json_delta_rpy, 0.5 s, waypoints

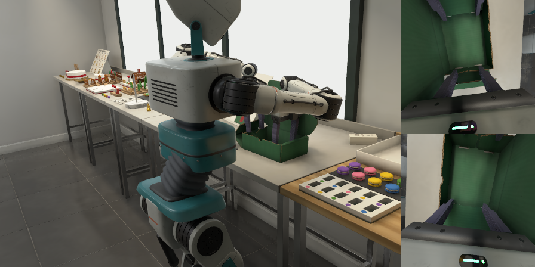R 473 16 48, 0 13 -99, 100 1 0, 89. L 472 192 81, 0 -11 -99, -100 -1 0, 66. Base. Camera -600 -1045 582, 51 81 -30, 83 -55 -6

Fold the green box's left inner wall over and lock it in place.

{"right": {"position": {"x": 1.5, "y": -8.7, "z": -8.8}, "rotation": {"roll": -3.6, "pitch": 0.0, "yaw": 0.3}}, "left": {"position": {"x": 0.6, "y": 1.8, "z": -9.8}, "rotation": {"roll": 0.3, "pitch": 0.1, "yaw": 0.1}, "grip": 0.50}, "base": {"forward": 0.0, "left": -0.1, "turn_left": 0.0}}
